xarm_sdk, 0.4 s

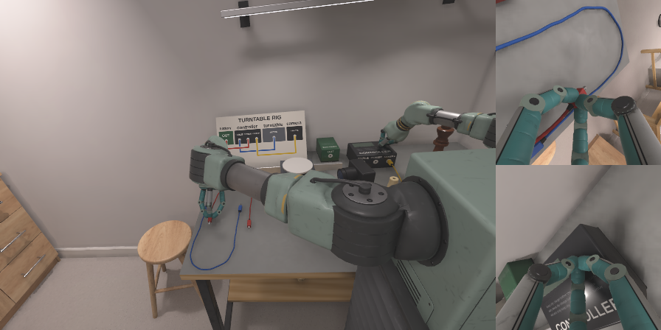R 798 -157 85, 59 15 -79, -77 -20 -61, 0, tips 0 -6 147, 5 2 146, -5 3 146. L 396 574 51, -59 10 -80, -81 -9 58, 2, tips 0 4 141, 11 -2 144, -11 -3 145. Base. Camera -232 342 629, 85 11 -51, 6 -99 -10
right.set_servo_cartesian([798.2, -156.9, 84.9, -142.6, 0.0, -75.4])
right.set_gripper_position(0)
right.move_thumb(0.0, -5.7, 147.1)
right.move_index(5.2, 2.4, 146.5)
right.move_middle(-5.4, 2.5, 146.3)
left.set_servo_cartesian([396.2, 574.1, 51.4, 144.0, 7.7, -89.3])
left.set_gripper_position(12)
left.move_thumb(0.0, 4.0, 140.8)
left.move_index(11.4, -1.6, 143.9)
left.move_middle(-11.3, -2.8, 144.5)
base.move(0.0, 0.0, 0.0)

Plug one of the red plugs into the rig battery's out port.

right.set_servo_cartesian([798.2, -155.4, 75.4, -143.1, 0.1, -75.3])
right.set_gripper_position(195)
right.move_thumb(0.0, 19.2, 130.1)
right.move_index(-24.0, -14.1, 121.5)
right.move_middle(22.7, -13.1, 122.2)
left.set_servo_cartesian([400.2, 574.4, 61.6, 144.1, 8.1, -92.2])
left.set_gripper_position(53)
left.move_thumb(0.0, -1.1, 138.9)
left.move_index(-17.6, 5.3, 122.9)
left.move_middle(17.7, 4.3, 124.5)
